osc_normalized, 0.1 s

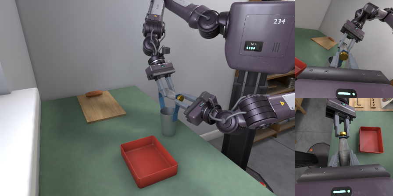R 356 -311 973, 30 51 -80, 86 -50 1, 32. L 393 -248 972, -50 -86 -1, -76 44 48, 26. Base. Camera 1036 -80 1268, -82 -40 -41, -43 90 -1

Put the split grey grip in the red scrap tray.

[0.000, 0.000, 0.000, 0.000, 0.000, 0.000, 1.00, 0.001, -0.002, -0.001, 0.158, 0.273, 0.007, 0.99, 0.000, 0.000, 0.000]
